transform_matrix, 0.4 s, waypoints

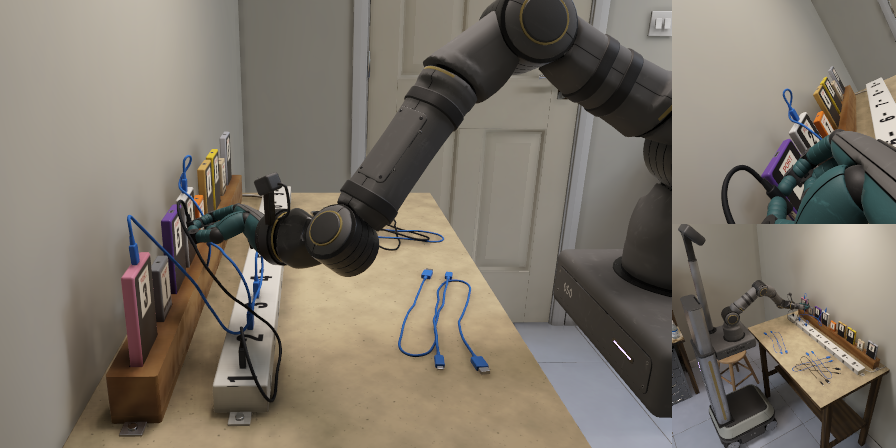R 676 -22 980, 98 0 -21, 0 -100 -1, 0, tips 15 30 90, 16 47 92, 5 37 53. Base. Camera 522 713 1243, -4 -94 -33, -100 4 1
matrix: 0.206 0.000 0.979 0.676 -0.006 -1.000 0.001 -0.022 0.979 -0.006 -0.206 0.980; gripper: 0.000; thumb: 0.015 0.030 0.090; index: 0.016 0.047 0.092; middle: 0.005 0.037 0.053
base: 0.000 0.000 0.000

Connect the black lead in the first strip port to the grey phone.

matrix: 0.035 0.000 0.999 0.713 -0.016 -1.000 0.000 -0.005 0.999 -0.016 -0.035 0.975; gripper: 0.001; thumb: 0.016 0.038 0.087; index: 0.018 0.038 0.086
